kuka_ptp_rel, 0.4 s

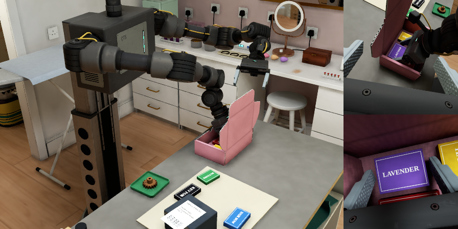R joints 88 -15 -120 76 -69 -28 14, 582 33 22, 55 -10 -83, -18 -98 1, 84. L joints 62 43 -44 90 -71 21 -130, 582 177 224, 10 -86 -50, -99 -12 0, 110. Torso joints 777. Base. Camera 1028 -1274 881, -44 77 -47, 88 48 -2

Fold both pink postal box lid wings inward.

R: PTP_REL {A1 4.49, A2 1.03, A3 3.36, A4 5.22, A5 -4.37, A6 1.92, A7 3.44}
L: PTP_REL {A1 12.75, A2 -3.14, A3 -14.79, A4 -5.62, A5 -3.47, A6 0.66, A7 -3.62}
L: GRIP(70.0)
SET_torso({t1 -1.1})
